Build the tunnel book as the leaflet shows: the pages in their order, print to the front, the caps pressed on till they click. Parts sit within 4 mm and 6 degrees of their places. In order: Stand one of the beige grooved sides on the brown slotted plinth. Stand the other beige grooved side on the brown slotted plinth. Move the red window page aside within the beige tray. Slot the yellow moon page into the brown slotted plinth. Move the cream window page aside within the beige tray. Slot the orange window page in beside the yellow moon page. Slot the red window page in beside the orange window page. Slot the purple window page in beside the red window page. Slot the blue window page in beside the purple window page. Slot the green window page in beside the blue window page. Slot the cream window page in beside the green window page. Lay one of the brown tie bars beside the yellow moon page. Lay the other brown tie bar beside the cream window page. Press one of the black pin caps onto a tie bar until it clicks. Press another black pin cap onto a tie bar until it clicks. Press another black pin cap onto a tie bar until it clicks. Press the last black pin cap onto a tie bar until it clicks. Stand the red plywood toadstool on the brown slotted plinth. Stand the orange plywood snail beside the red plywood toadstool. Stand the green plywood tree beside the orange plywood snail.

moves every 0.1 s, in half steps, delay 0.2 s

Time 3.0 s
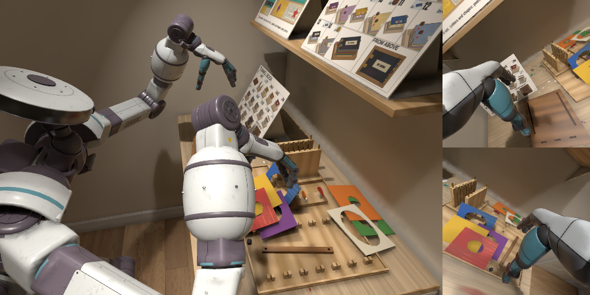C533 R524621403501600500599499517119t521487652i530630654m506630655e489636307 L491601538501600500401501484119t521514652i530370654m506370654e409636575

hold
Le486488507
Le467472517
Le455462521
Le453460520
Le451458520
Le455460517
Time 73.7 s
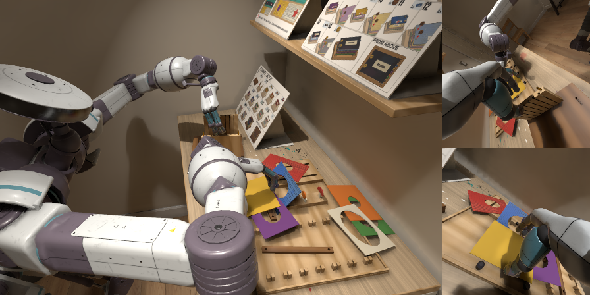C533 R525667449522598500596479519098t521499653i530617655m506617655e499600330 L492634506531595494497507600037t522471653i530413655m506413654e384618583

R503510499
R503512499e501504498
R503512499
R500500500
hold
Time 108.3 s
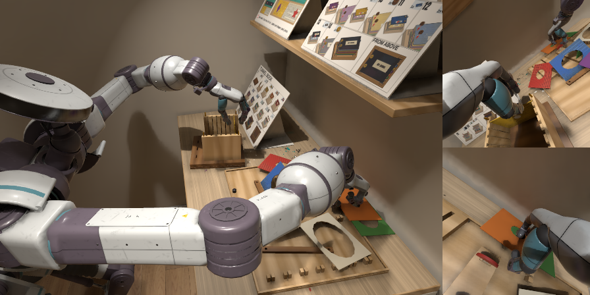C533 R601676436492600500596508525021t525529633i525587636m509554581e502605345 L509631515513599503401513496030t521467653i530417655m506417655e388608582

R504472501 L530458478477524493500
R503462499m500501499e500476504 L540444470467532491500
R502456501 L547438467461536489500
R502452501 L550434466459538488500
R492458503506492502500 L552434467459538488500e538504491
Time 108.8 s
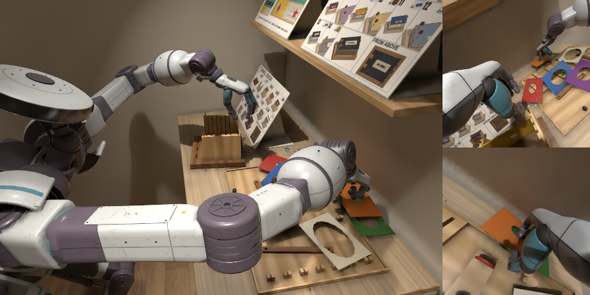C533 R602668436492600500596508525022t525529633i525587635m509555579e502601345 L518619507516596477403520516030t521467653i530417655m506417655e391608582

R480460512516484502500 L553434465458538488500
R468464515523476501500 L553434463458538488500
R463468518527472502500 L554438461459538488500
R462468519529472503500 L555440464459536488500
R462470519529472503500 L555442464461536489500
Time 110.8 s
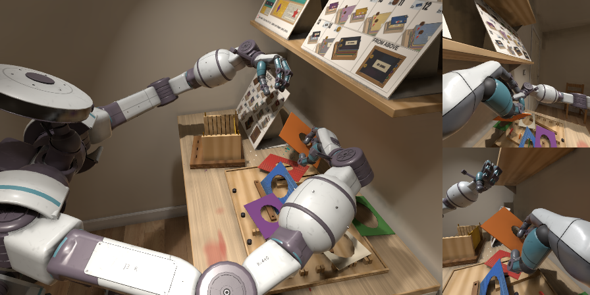C533 R564630459455566560536451580022t525529633i526587635m508554583e499636334 L542587488498560420431557545030t521467653i530417655m506417655e428619567

R464472527528470500500
R463470528528468500500e500532575
R463470528529468503500e499534585
R466474525525472503500e497532585
R472480521521476502500e497522574
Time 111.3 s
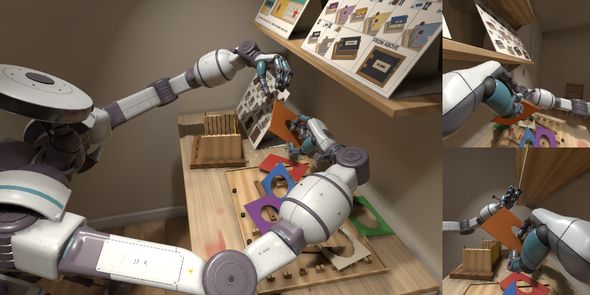C533 R554621466438550561515431571022t525528633i526587635m508554583e499645352 L542587488498560420431557545030t521467653i530417655m506417655e428619567

R479486515514484501500
R491494507506492502500
hold
R500500500
hold
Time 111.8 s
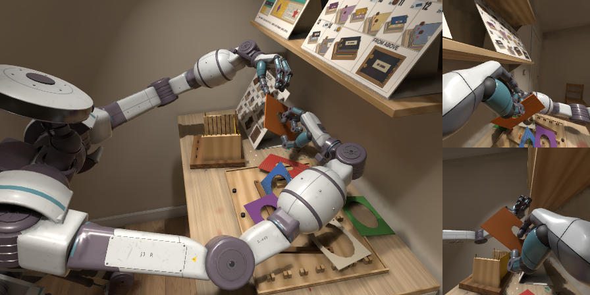C533 R549618468431543558507424565022t525528633i526587635m508554583e499648362 L542587488498560420431557545030t521467653i530417655m506417655e428619567

hold
hold
hold
L501500498499500502500
L501506487500496506500
L501514475502492512500
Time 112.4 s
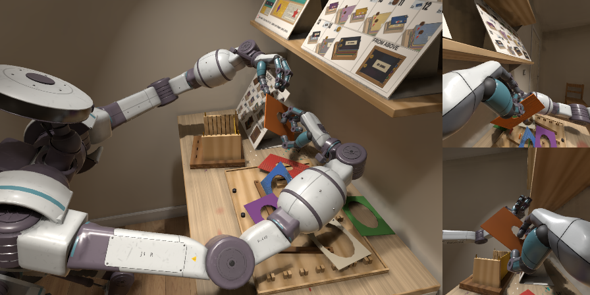C533 R549618468431543558507424565022t525528633i526587635m508554583e499648363 L542587488497560420431557545030t521467653i530417655m506417655e428619567

L501518470
L500518472500496504500
L501518477
L499516480
L499510487
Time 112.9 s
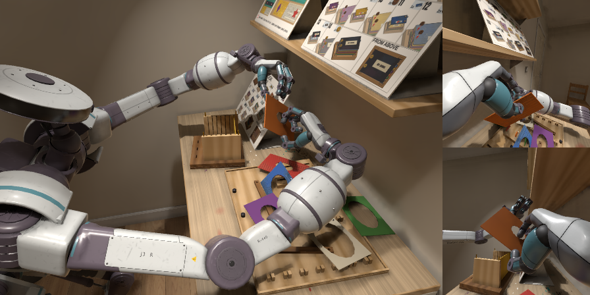C533 R549618468431543558507424565022t525528633i526587635m508554583e499648363 L542592481497560420426552542030t521467653i530417655m506417655e427620568

hold
hold
Lt500497500i500503500m500502500
Lt500494500i500506500m500506500
Lt500494500i500506500
Lt500495500i500507500m500506500
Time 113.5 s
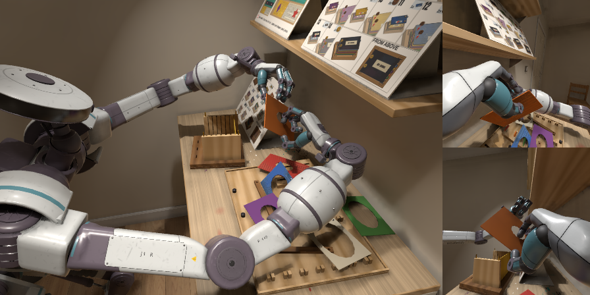C533 R549618469431543558507424565022t525528633i526587635m508554583e499648363 L542593479497560420426552542025t522465653i530420655m506419655e427620568

Lt500495500i500507500m500506500
Lt500496500i500507500m500506500
Lt500495500i500507500m500506500
Lt500495500i500507500m500506500
Lt500495500i500506499m500506499
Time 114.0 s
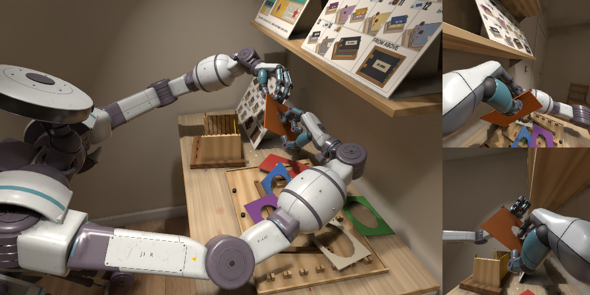C533 R549618468431543558507424565022t525528633i526587635m508554583e499648363 L542593479497560420426552542007t522457653i530430655m506428655e427620568

Lt500495500m500505499
Lt500499500i500503499m500501500
Lt500494498i499506498m500501499
Lt501489496i499510497m500503498
Lt501485495i499511496m500504498
Lt501486495
Lt501486495i499511496m500504498
hold
Rt499501500i500497499m500500501
Rt500501500i500499500m500500501
Rt500499500i500501500m500500499
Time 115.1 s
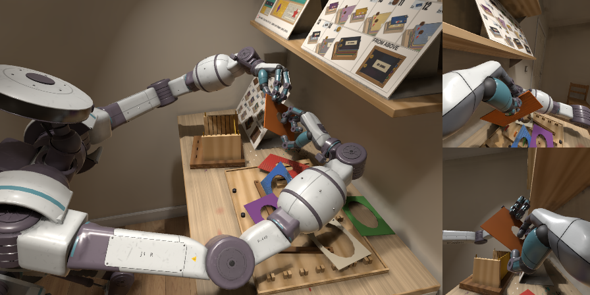C533 R549618469431543558507424565022t525528633i526587635m508554583e499648363 L542593479497560420426552542000t521453653i529436655m506434654e427620568

Rm500500499
Rt500498500i500502500
hold
Rt500497500i499504500m500500501
Rt498494505i498507504m500500505
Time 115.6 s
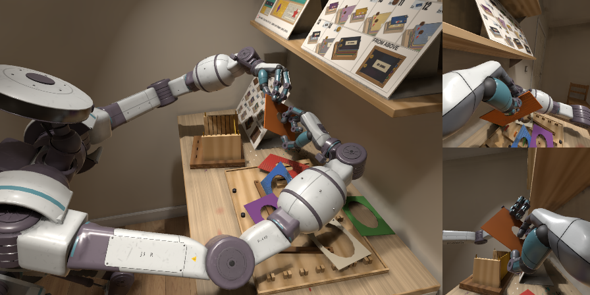C533 R549618468431543558507424565024t525527633i525588635m508554583e499648363 L542593479497560420426552542000t521453653i529436655m506434654e427620568

Rt497494506i498507506m500500507
Rt497496505m500500507
Rm500500505
hold
R503498499
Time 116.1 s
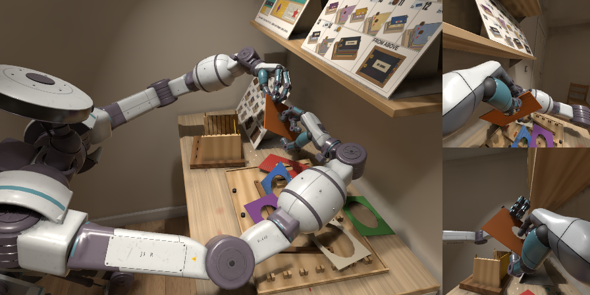C533 R549618468431543558507424565035t522520639i523596641m508554590e499648363 L542593479497560420426552542000t521453653i529436655m506434654e427620568

R516490487t502500500m500500501
R528482477t502502496i500498497 L497500503502500501500
R533484481493506495500t502505494i501495494 L483502517512492503500
R532490495482514491500 L464504535521480506500e437458535
R519504518471522486500t501503497i501496497 L443506553531470508500e406442547
